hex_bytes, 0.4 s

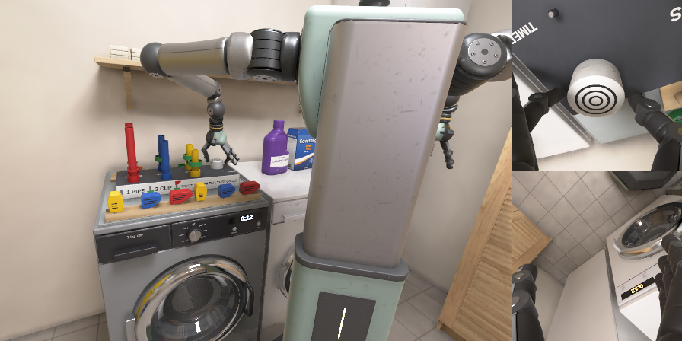R 641 198 849, 0 100 0, -99 1 15, 126, tips 0 -75 145, 23 74 147, 0 74 147, -23 74 147. L -163 303 1092, 0 98 17, -100 -1 6, 68, tips 0 44 145, 23 -90 139, 0 -42 146, -23 -94 136. Base. Camera 409, 2 30 95, 100 -6 0

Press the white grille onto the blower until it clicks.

8008008008008008000008008008008008008008008008008008008007E57F373981A8A27FE7598008008008007A07B48008008008007E17E3800800800
